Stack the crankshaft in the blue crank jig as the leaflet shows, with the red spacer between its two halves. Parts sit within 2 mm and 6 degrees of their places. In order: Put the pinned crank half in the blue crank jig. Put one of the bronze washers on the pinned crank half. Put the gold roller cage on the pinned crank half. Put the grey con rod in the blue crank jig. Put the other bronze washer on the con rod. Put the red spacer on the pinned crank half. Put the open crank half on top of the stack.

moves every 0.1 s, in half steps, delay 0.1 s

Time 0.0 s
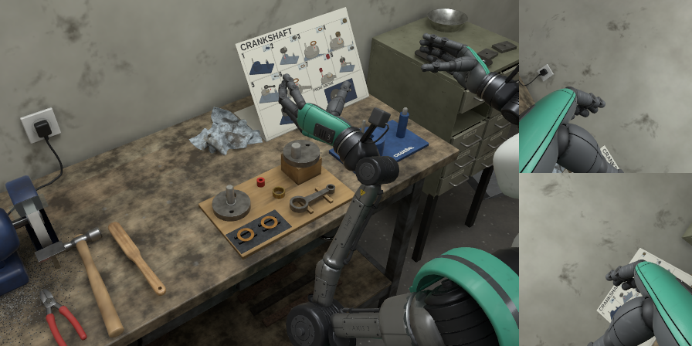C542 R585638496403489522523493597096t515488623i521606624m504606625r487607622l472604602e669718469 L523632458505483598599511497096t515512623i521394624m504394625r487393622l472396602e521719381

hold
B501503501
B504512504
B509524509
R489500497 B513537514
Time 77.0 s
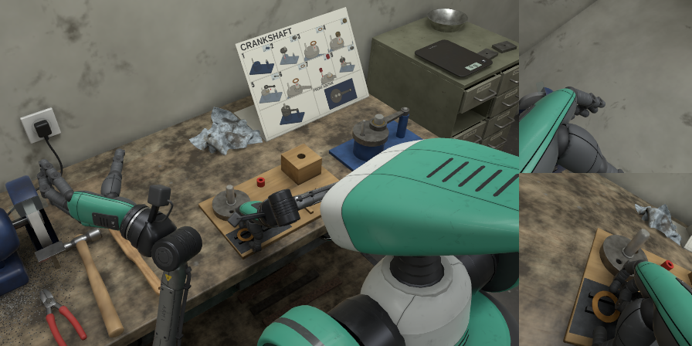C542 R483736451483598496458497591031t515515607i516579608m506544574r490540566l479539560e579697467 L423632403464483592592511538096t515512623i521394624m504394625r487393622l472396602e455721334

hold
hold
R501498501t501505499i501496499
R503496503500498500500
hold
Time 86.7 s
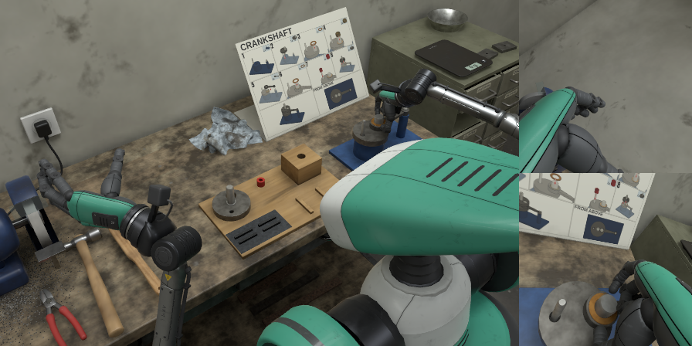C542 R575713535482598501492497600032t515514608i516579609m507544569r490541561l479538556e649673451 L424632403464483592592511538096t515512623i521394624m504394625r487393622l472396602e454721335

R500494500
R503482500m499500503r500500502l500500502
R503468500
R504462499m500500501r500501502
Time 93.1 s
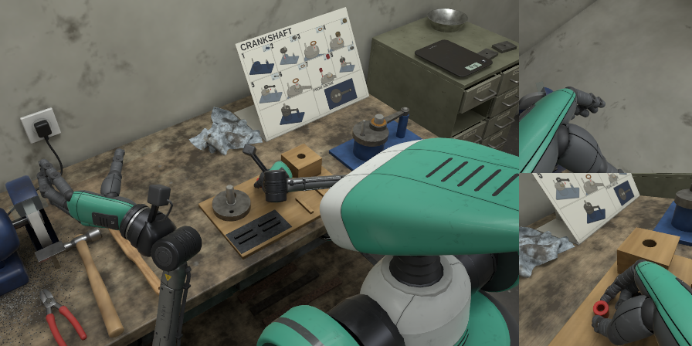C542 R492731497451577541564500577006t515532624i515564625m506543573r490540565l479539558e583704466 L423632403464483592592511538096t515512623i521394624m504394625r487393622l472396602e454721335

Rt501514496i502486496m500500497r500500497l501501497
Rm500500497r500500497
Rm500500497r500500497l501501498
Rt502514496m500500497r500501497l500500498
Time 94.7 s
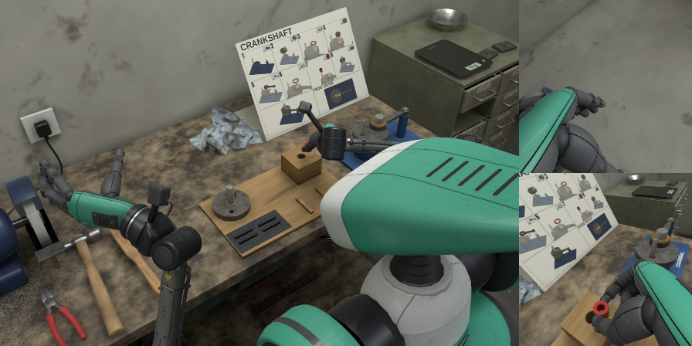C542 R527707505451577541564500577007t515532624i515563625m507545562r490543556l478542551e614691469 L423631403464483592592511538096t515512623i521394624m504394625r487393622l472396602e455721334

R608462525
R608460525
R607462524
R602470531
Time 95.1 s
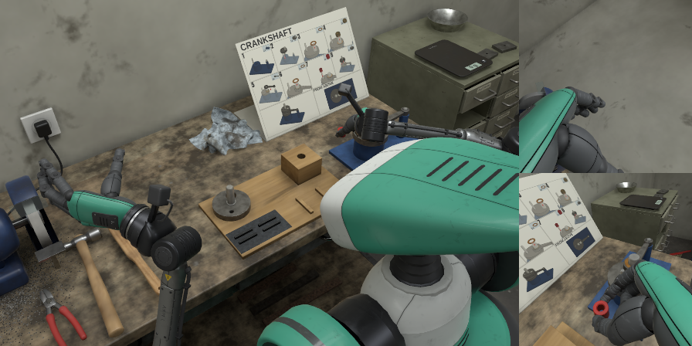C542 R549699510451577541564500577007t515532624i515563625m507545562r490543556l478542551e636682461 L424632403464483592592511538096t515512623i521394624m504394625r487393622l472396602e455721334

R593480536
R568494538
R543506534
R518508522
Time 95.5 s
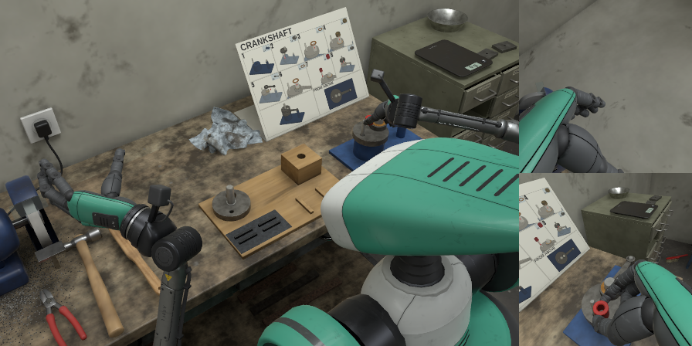C542 R566696517451577541564500577007t515532624i515563625m507545562r490543556l478542551e652669448 L424631403464483592592511538096t515512623i521394624m504394625r487393622l472396602e455721334

hold
R500500500
hold
hold
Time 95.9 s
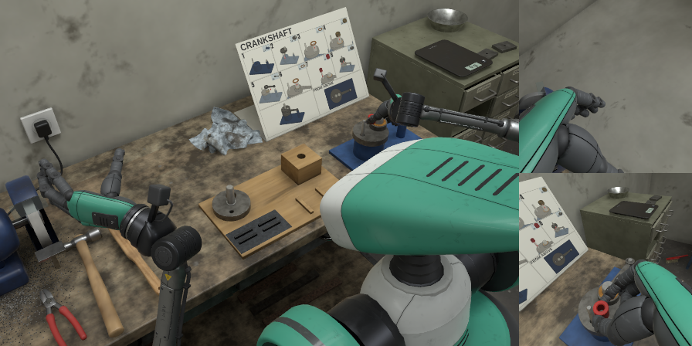C542 R567697519451577541564500577007t515532624i515563625m507545562r490543556l478542551e653668447 L423632403464483592592511538096t515512623i521394624m504394625r487393622l472396602e455721334

R498500504
R494500508
R493502510
R494502508
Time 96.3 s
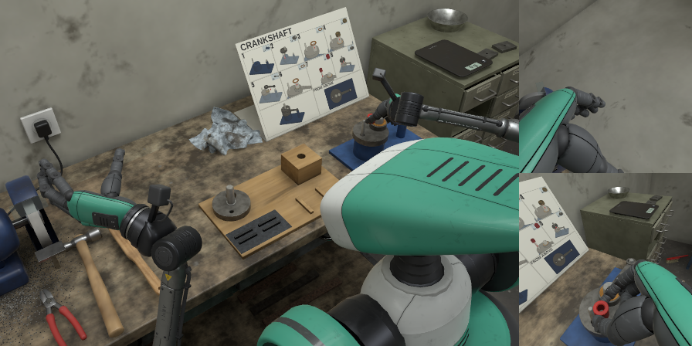C542 R566697520451577541564500577007t515532624i515563625m507545562r490543556l478542551e652669447 L424631403464483592592511538096t515512623i521394624m504394625r487393622l472396602e455721334

R494502508
R494502511
R494502511
R494502508
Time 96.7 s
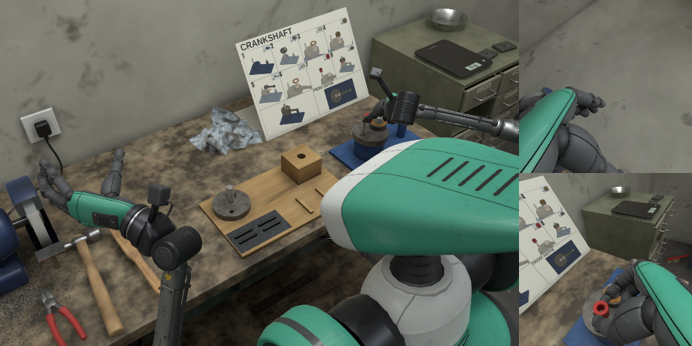C542 R565698522451577541564500577007t515532624i515563625m507545562r490543556l478542551e651671449 L424631403464483592592511538096t515512623i521394624m504394625r487393622l472396602e455721334

R494500508
R495502510
R495504510
R494506508
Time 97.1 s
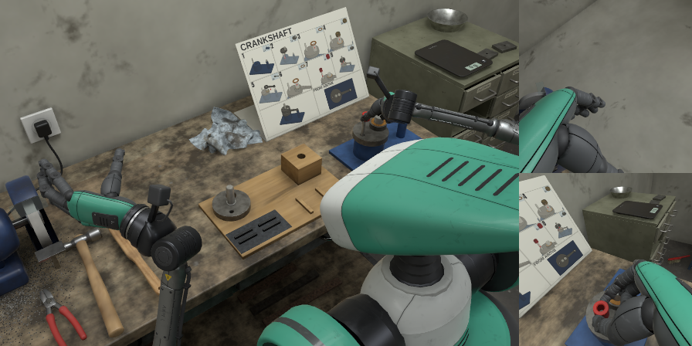C542 R564698524451577541564500577007t515532624i515563625m507545562r490543556l478542551e649672451 L424631403464483592592511538096t515512623i521394624m504394625r487393622l472396602e455721334

R497506506
R499510501
R501510499
R501510499
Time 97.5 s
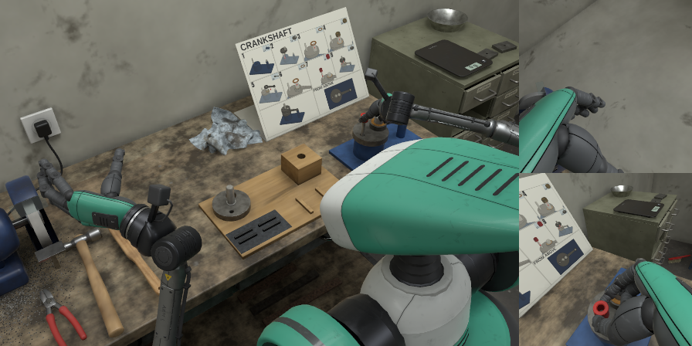C542 R563700525451577541564500577007t515532624i515563625m507545562r490543556l478542551e648673452 L423632403464483592592511538096t515512623i521394624m504394625r487393622l472396602e455721334

R500510500
R500512500
R500512500
R501512499
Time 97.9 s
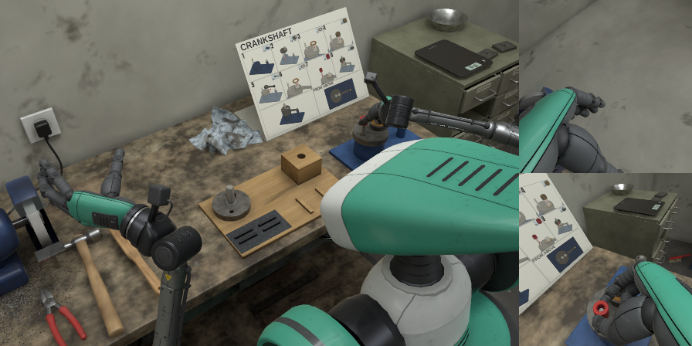C542 R563703525451577541564500577007t515532624i515563625m507545562r490543556l478542551e649673452 L424632403464483592592511538096t515512623i521394624m504394625r487393622l472396602e455721334

R501512499
R500510500
R500510500
R499512499
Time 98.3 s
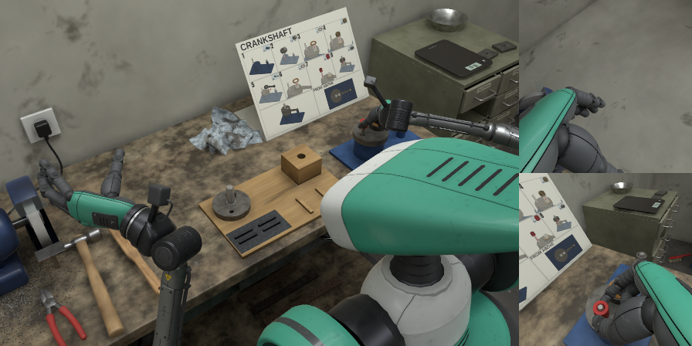C542 R563705525451577541564500577007t515532624i515563625m507545562r490543556l478542551e649673451 L424631403464483592592511538096t515512623i521394624m504394625r487393622l472396602e455721334

R501512499
R500512500
R500510500
R499510499
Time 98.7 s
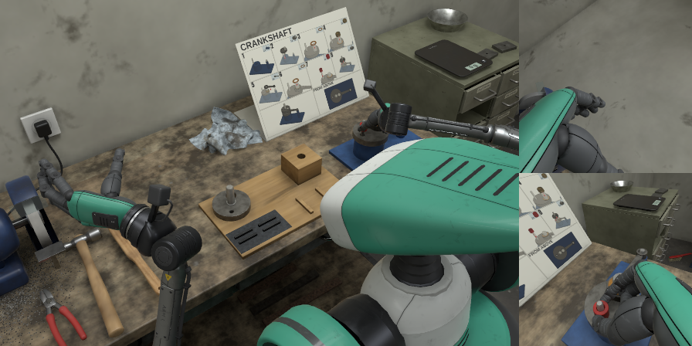C542 R563708525451577541564500577007t515533624i515563625m507545562r490543556l478542551e649673451 L424631403464483592592511538096t515512623i521394624m504394625r487393622l472396602e455721334

R500510500
R500512500
R500512500
R501512499
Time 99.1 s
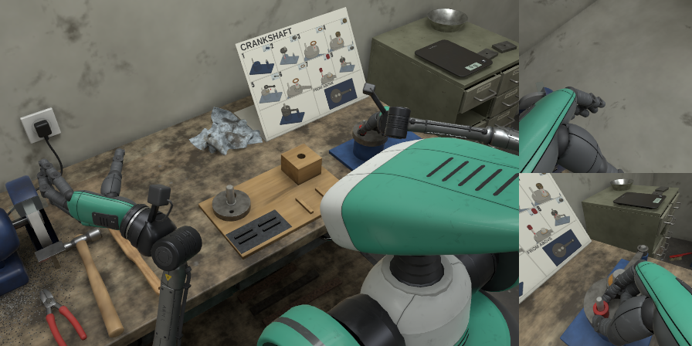C542 R563710525451577541564500577007t515533624i515563625m507545562r490543556l478542551e649673451 L424631403464483592592511538096t515512623i521394624m504394625r487393622l472396602e455721334

R501510499
R500510500
hold
hold
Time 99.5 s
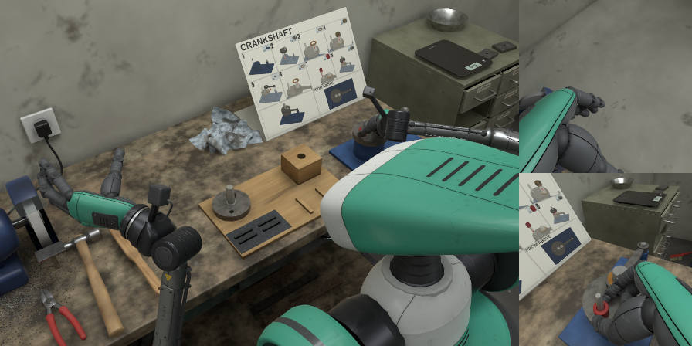C542 R563712525451577542564500577007t516533624i515563625m507545562r490543556l478542551e649674451 L424631403464483592592511538096t515512623i521394624m504394625r487393622l472396602e455721334

R500500500
hold
hold
R500500500
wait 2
Rt500507498i501493498
Rt501500500i500499500
Rt500499500i500501500
Rt500499500i500501500
Rt500498500i500502500
Rt500497500i500503500
Rt500495500i500504500m500499504r500500503l501498502
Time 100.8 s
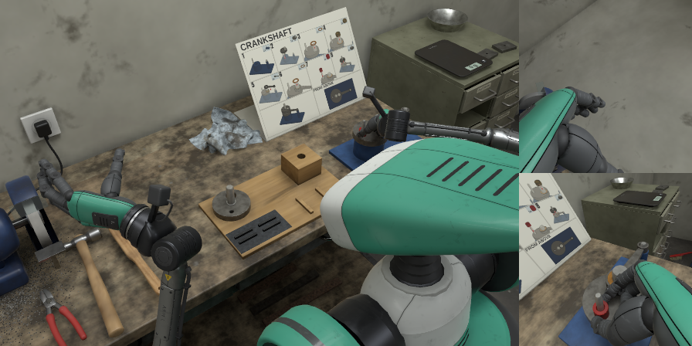C542 R563712525451577541564500577010t516530624i515566626m507546563r490543556l478542551e649674451 L424632403464483592592511538096t515512623i521394624m504394625r487393622l472396602e455721334

Ri500502500m500498507r500499504l500499503
Rm500498507r500498507l501498505
Rm500500506l500499504
Rm500500505r500500503l500500502
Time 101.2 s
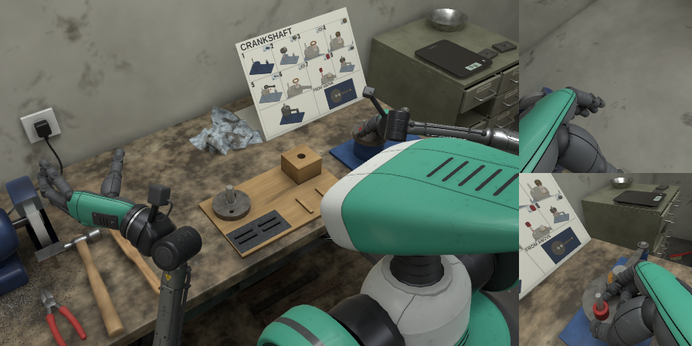C542 R563712525451577541564500577015t516526624i515569626m507543569r490541560l478540554e649674451 L424631403464483592592511538096t515512623i521394624m504394625r487393622l472396602e455721334

Rm500500502r500500502l500500502
Rm500500502r500500502
hold
Rt499499500r500500502l500500501
R502488496t499496500i499503500
R509468489i500503500l501500501
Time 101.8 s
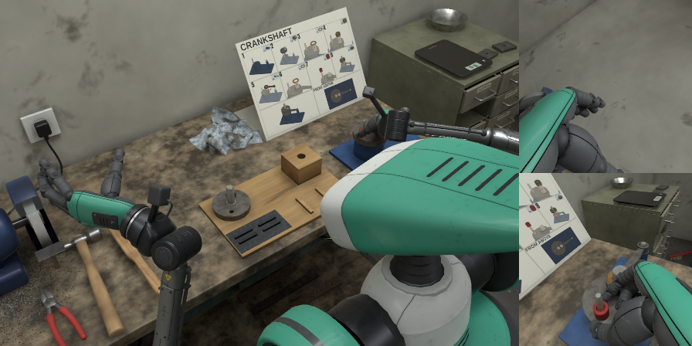C542 R563712525451577541564500577016t515525624i515569626m507543574r490541565l478540558e649674451 L424631403464483592592511538096t515512623i521394624m504394625r487393622l472396602e455721334

R504444477499494499500t500497500
R484426463499486496500i500501500
R456430453497478491500
R424456448498472489500
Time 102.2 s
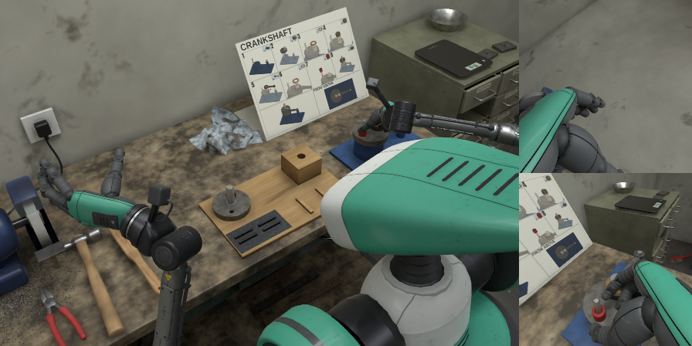C542 R563702521450577539561499579021t515521624i515572626m507544574r490541566l479540559e650671449 L424631403464483592592511538096t515512623i521394624m504394625r487393622l472396602e455721334

R401482450498466486500
R393496452498464486500
R391498454499464487500
R393498452499464487500e416538548
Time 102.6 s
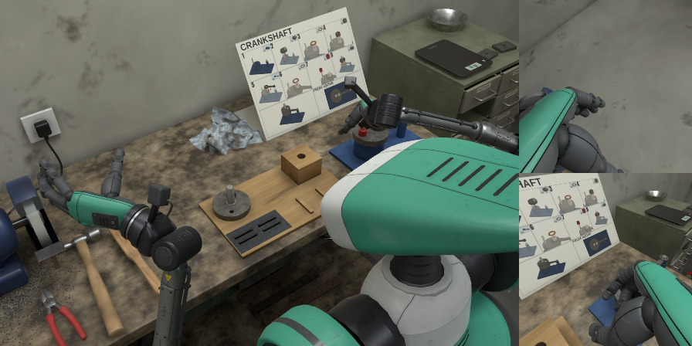C542 R545696510450583526542496591021t515521624i515572626m507544574r490541566l479540559e640679459 L423632403464483592592511538096t515512623i521394624m504394625r487393622l472396602e455721334

R393498449499464487500
R391496451499466487500
R391498451499466487500
R393498452499466487500
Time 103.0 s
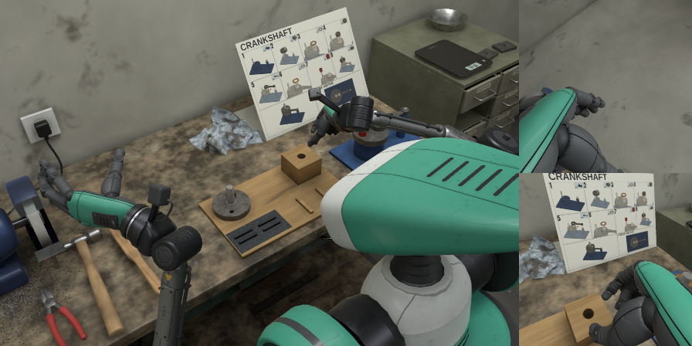C542 R523696500453588513517494598021t515521624i515572626m507544574r490541566l479540559e621687468 L424631403464483592592511538096t515512623i521394624m504394625r487393622l472396602e455721334

R393500452498464486500e402502518
R391498451499464487500e402496512
R391498451498464489500e402492506
R393500449498464489500
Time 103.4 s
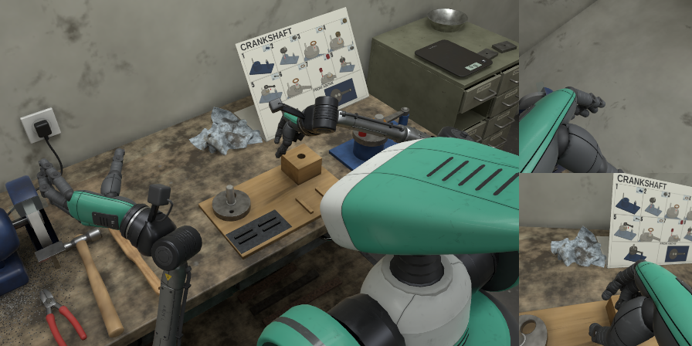C542 R501696489461592501492495600021t515521624i515572626m507544574r490541566l479540559e601688472 L424631403464483592592511538096t515512623i521394624m504394625r487393622l472396602e455721334

R400512454499466487500
R412536461499466487500
R436552472499472490500
R465552486497480494500
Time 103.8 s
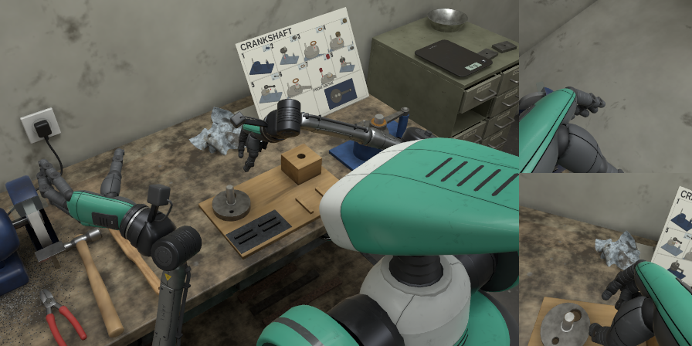C542 R481699479471595492467498594021t515521624i515572626m507544574r490541566l479540559e582687471 L423632403464483592592511538096t515512623i521394624m504394625r487393622l472396602e454721335

R487538495499488499500
R499520499
hold
hold
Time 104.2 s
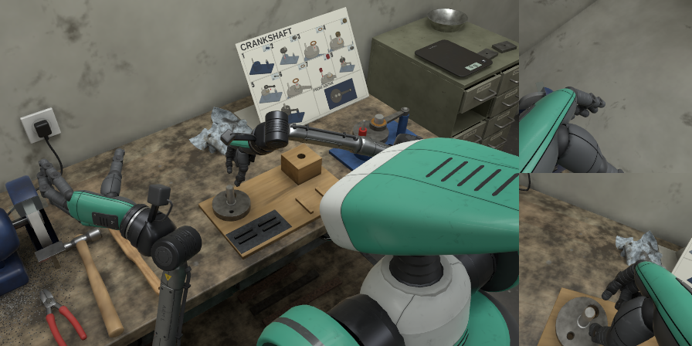C542 R476708477475596488457500590021t515521624i515572626m507544574r490541566l479540559e580690470 L424632403464483592592511538096t515512623i521394624m504394625r487393622l472396602e454721335

hold
R496518501
R490536501
R487546498501500499500e496512496
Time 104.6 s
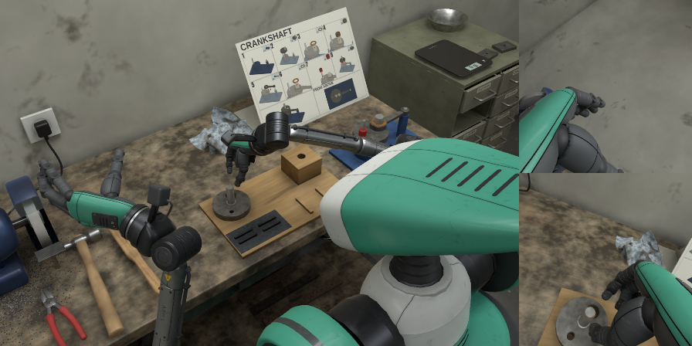C542 R476709477475596488457500591021t515521624i515572626m507544574r490541566l479540559e580691470 L423631403464483592592511538096t515512623i521394624m504394625r487393622l472396602e454721335

R489544497e499510496
R493538498
R496532498
R499518499
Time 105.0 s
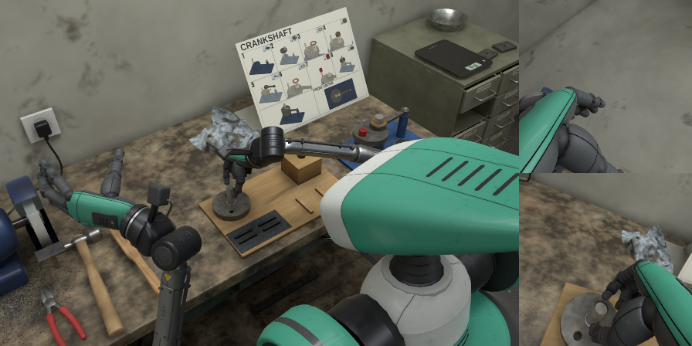C542 R474718477475596489457500590021t515521624i515572626m507544574r490541566l479540559e579694469 L423632403464483592592511538096t515512623i521394624m504394625r487393622l472396602e455721334

hold
hold
Rt500503500i500497500
Rt500505500i500494500
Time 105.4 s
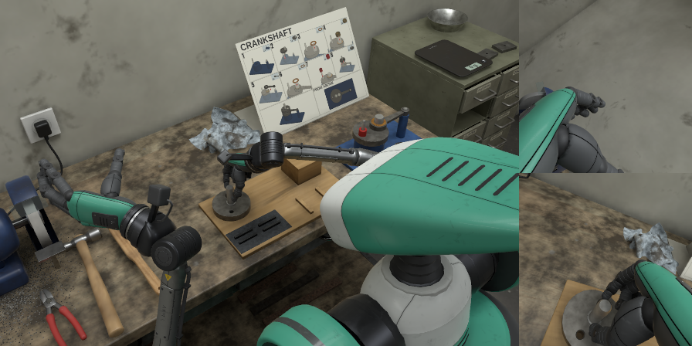C542 R473720477475596489457500591021t515521624i515572626m507544574r490541566l479540559e579695468 L423632403464483592592511538096t515512623i521394624m504394625r487393622l472396602e455721334

Rt500505500
Rt500505500i500494500
Rt500504500i500494500
Rt500504500i500494500
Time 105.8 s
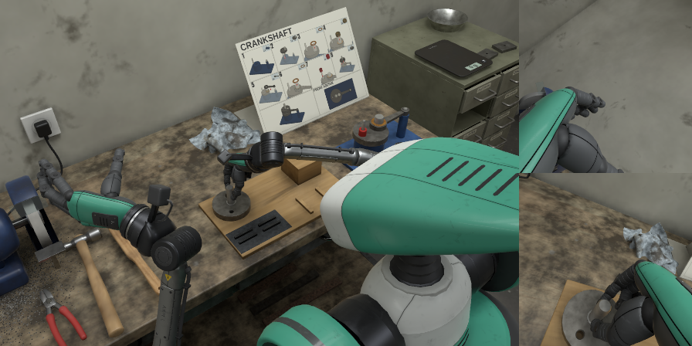C542 R473720477475596489457500591011t515528624i515565626m507544574r490541566l479540559e579695468 L423632403464483592592511538096t515512623i521394624m504394625r487393622l472396602e455721334

Rt500504500i500499500
Rt500504500
Rt500505500
Rt501510497i502486496m500500499r500500499
Rt502520492i504474490m500500497r500500497l500500498
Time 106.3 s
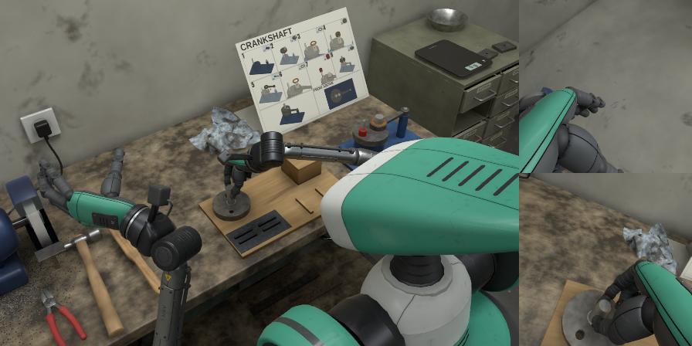C542 R474720477475596489457500591006t515532625i515564626m507544574r490541566l479540559e579695468 L424631403464483592592511538096t515512623i521394624m504394625r487393622l472396602e455721334

Rt503528487i506466484
Ri506468485m500500497r500500497l500500497
Rt503529487m500500497r500500497
Rm500500497l501501498
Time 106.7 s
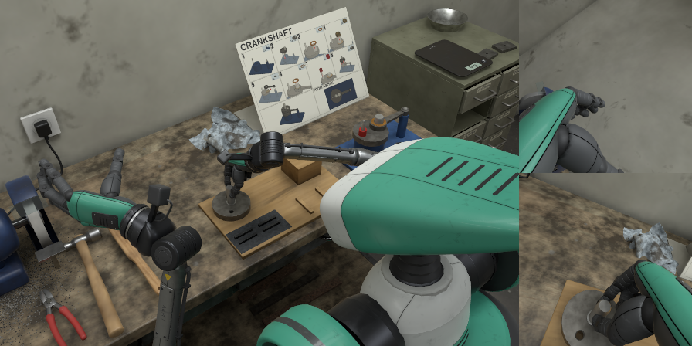C542 R473720477475596489458500591004t516533624i516561626m507544571r490541563l479540556e579695468 L423632403464483592592511538096t515512623i521394624m504394625r487393622l472396602e455721334

Rt503528488m500500497r500500497l501501498
hold
Rm500500497r500500497l500500498
hold
Rm500500497r499501497l500500498
hold
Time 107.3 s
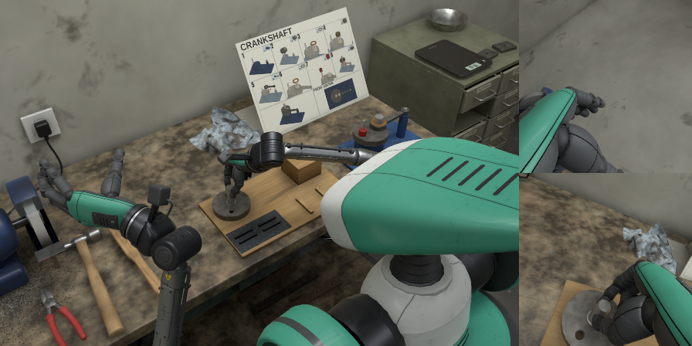C542 R474720477475596489458500591004t516533624i516561626m507544566r491541559l479541553e579695468 L423632403464483592592511538096t515512623i521394624m504394625r487393622l472396602e455721334

Rm500501498l501498502
Rl501498502
hold
Rl501499501
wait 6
R501496499
R501492499
R500488500
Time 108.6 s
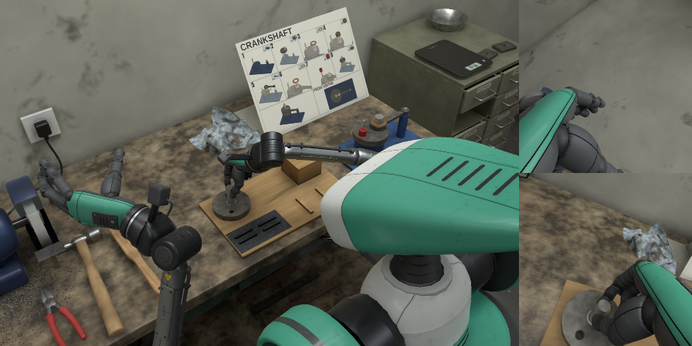C542 R474720477475596489458500591005t516533624i516561626m507545563r490541557l479538554e579695468 L423632403464483592592511538096t515512623i521394624m504394625r487393622l472396602e455721334

R500484500
R501478499
R501472499
R501458499
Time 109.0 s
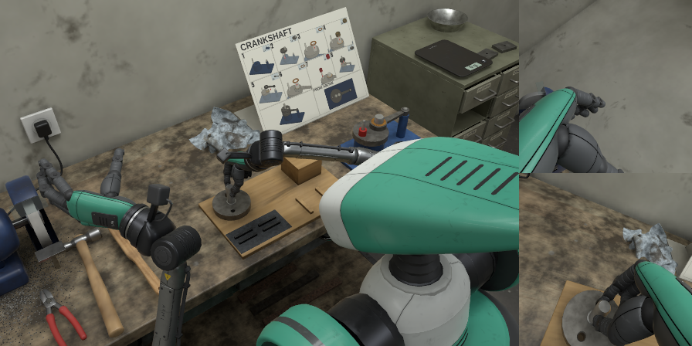C542 R473719477476596488457500591005t514533624i516561626m507545563r490541557l479538554e579694468 L423632404464483592592511538096t515512623i521394624m504394625r487393622l472396602e455721334

R507440502500502500500
R522424509500508500500
R540420517500514500500
R570432531500522500500e539472516
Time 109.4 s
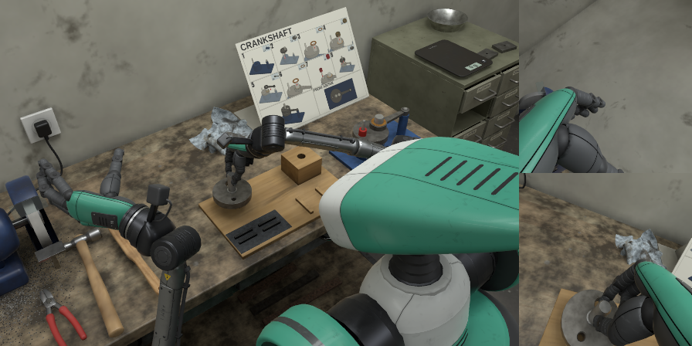C542 R476708478475596489461500592005t514533624i516561626m507545563r490541557l479538554e578691469 L423632404464483592592511538096t515512623i521394624m504394625r487393622l472396602e455721334

R592448543500528500500e559478516
R603462549500534500500e569486512
R604466551500536500500e568488508
R604468551500536500500e571488505
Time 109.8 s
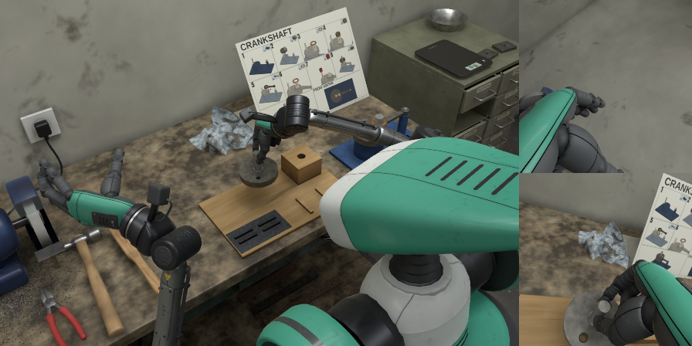C542 R494699487473596495480500598005t513533624i516561626m507545563r490541557l479538554e589687472 L423632404464483592592511538096t515512623i521394624m504394625r487393622l472396602e455721334

R604468548499534499500e568488502
R604468548499534499500e565486500
R604468551500534500500e564484495
R604468551501536499500e562484494
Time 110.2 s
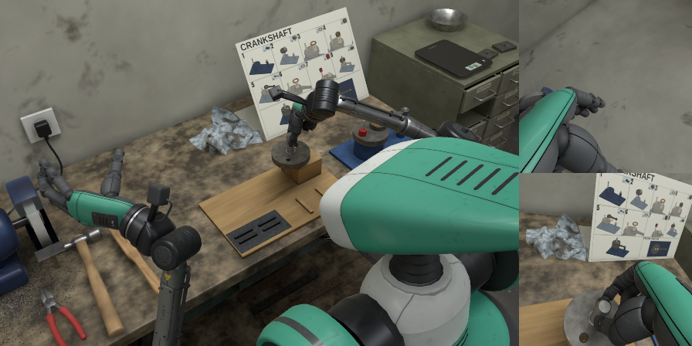C542 R514694498472596501504500600005t513533624i516561626m507545563r490541557l479538554e603685472 L423632404464483592592511538096t515512623i521394624m504394625r487393622l472396602e455721334

R606468549500536497500e560482491
R604468548499536499500e558484489
R603466549500534500500e556484486
R603466549500534500500e554484485
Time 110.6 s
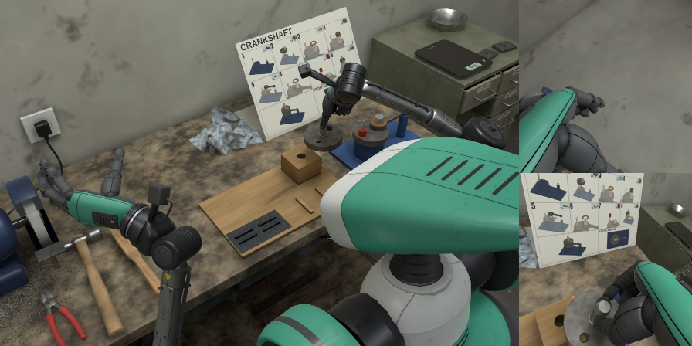C542 R536689509474596508529501596005t513533624i516561626m507545563r490541557l479538554e616681470 L423632404464483592592511538096t515512623i521394624m504394625r487393622l472396602e455721334

R603468549501536499500
R602468548501536499500
R599468547500534500500
R586478546500532500500
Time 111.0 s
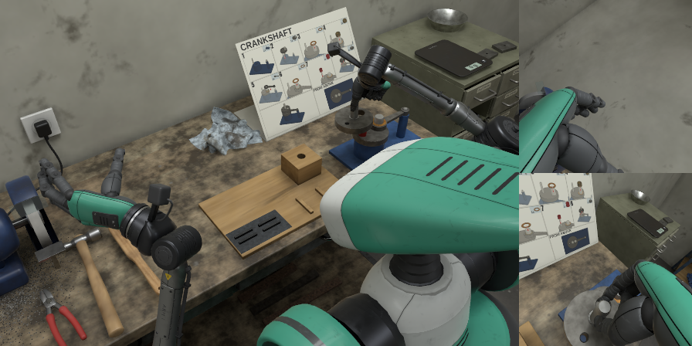C542 R556684520476596514551500586005t513533624i516561626m507545563r490541557l479538554e625678467 L424632404464483592592511538096t515512623i521394624m504394625r487393622l472396602e455721334

R569490545501530499500
R545500537501522499500
R526504525501516499500
R511500512
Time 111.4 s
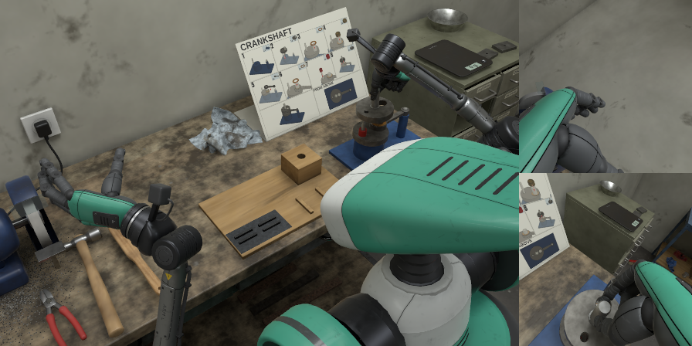C542 R569684529479596518566500575004t513533624i517561626m507545563r490541557l479538554e629678465 L424632404464483592592511538096t515512623i521394624m504394625r487393622l472396602e455721334

hold
R499490496500500500500
hold
hold
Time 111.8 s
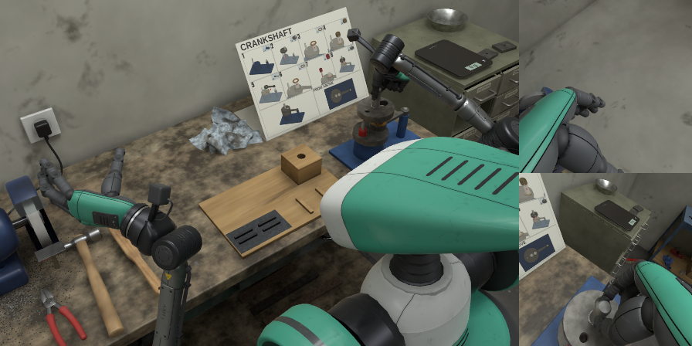C542 R570685530480596518568500573005t513533624i517561626m507545563r490541557l479538554e629678466 L424632404464483592592511538096t515512623i521394624m504394625r487393622l472396602e455721334

R500494494500502503500
R500500494501504504500
R499502493501504507500
R497502494
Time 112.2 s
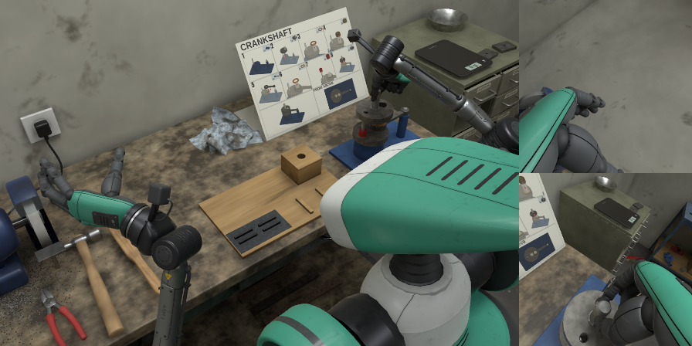C542 R570686530479596519569501572005t513533624i517561626m507545563r490541557l479538554e629678466 L424632404464483592592511538096t515512623i521394624m504394625r487393622l472396602e455721334

R499502496500502503500
R500504497
R502504496
R502504496
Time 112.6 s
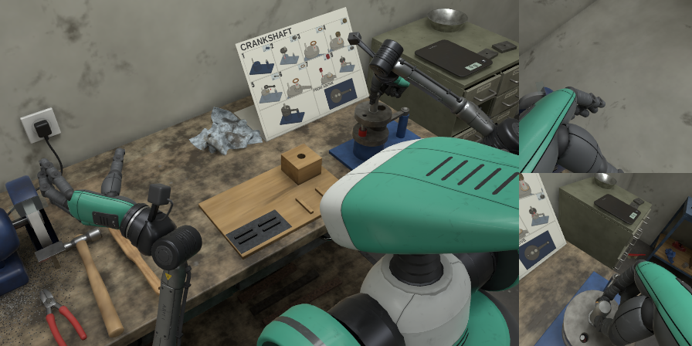C542 R569688530477595519570503571005t513533624i517561626m507545563r490541557l479538554e630679465 L423632404464483592592511538096t515512623i521394624m504394625r487393622l472396602e455721334

R502502496
R502504496
R499504496
R499502496
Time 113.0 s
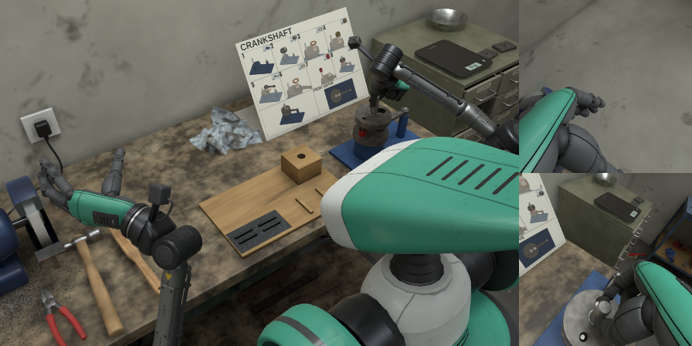C542 R569691530477595519570503571005t513533624i517561626m507545563r490541557l479538554e631679464 L424632404464483592592511538096t515512623i521394624m504394625r487393622l472396602e455721334

R500502494
R502502496
R502504496
R502504496
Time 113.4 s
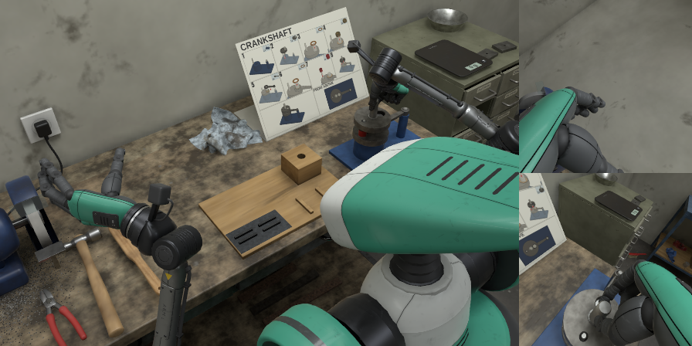C542 R569693530477595519570503571005t513533624i517561626m507545563r490541557l479538554e632680464 L424632404464483592592511538096t515512623i521394624m504394625r487393622l472396602e455721334

R500502494
R500502494
R500502494
R500500494
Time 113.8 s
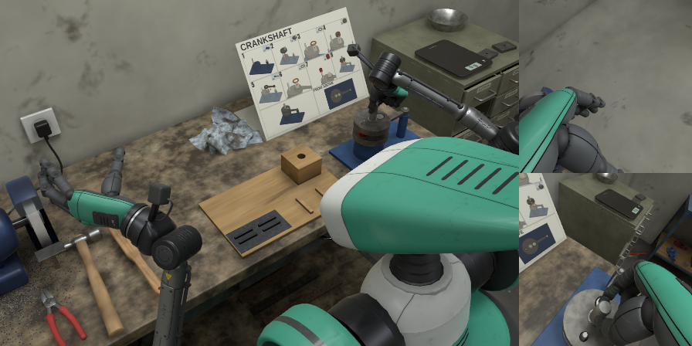C542 R569696530477595520570502571004t513533624i517561626m507545563r490541557l479538554e633680464 L424632404464483592592511538096t515512623i521394624m504394625r487393622l472396602e455721334

hold
R500492497500500500500
hold
R499492496
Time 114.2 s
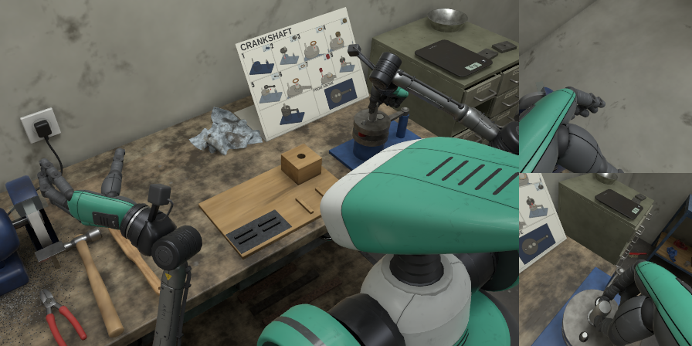C542 R569696530477595520570502571005t513533624i517561626m507545563r490541557l479538554e633680463 L424632404464483592592511538096t515512623i521394624m504394625r487393622l472396602e455721334

hold
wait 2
R499498496t503517494i502480493l500500501
Rt500503499i500496499l500500501
Rt500499500i500501500l501500500
